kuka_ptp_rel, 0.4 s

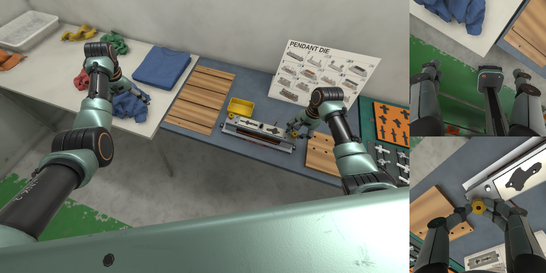R joints 13 34 79 33 -93 -39, 475 -470 117, 0 0 -100, 84 54 0, 17, tips 0 -18 145, 12 17 146, -12 15 146. L joints 51 0 49 0 -99 90, 658 236 219, 0 0 -100, 0 -100 0, 126, tips 0 75 145, 12 -74 147, -12 -74 147. Torso joints 863. Base. Camera 122 -12 807, 50 -7 -87, -14 -99 0

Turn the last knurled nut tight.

R: PTP_REL {A1 -0.12, A2 -0.10, A3 0.19, A4 -0.05, A5 0.09, A6 42.17}
R: GRIP(2.1)
L: PTP_REL {A1 0.10, A2 0.00, A3 -0.24, A4 0.00, A5 0.11, A6 0.00}
